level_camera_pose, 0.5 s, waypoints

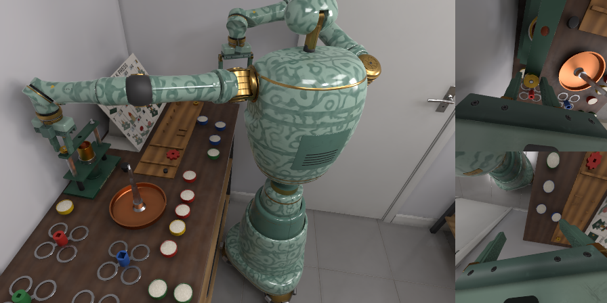R 55 578 1137, 1 100 0, -96 1 -27, 110. L -518 671 735, -1 100 -3, 98 0 -17, 37. Base. Camera 892, 3 67 74, 100 -4 0
R514645534501600500404501473110 L371668434499600497598500483037 B500500500

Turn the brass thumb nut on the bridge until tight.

L370668434498600498586501449016
